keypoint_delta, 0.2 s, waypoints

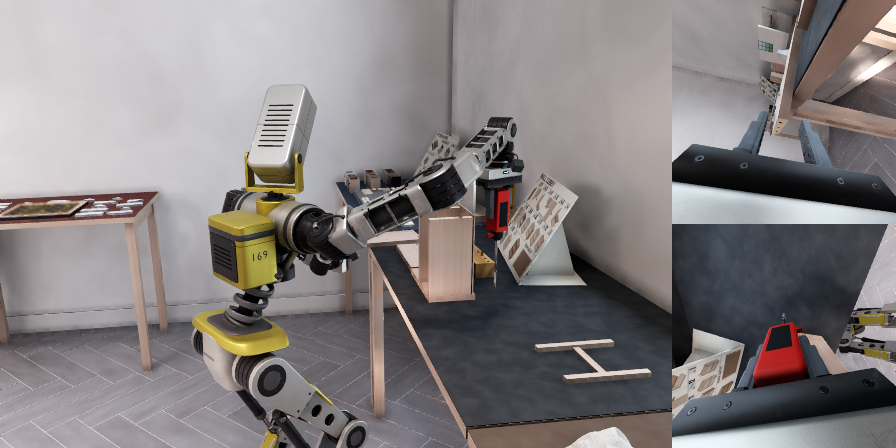R 398 367 1469, 0 100 1, -89 0 -46, 42. L 49 625 2042, 57 0 82, 0 100 0, 44. Base. Camera 1432, -1 25 97, 100 3 0

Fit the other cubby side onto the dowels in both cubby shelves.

R500499500492501496509501505 L525500540500500500500500500 B500500500
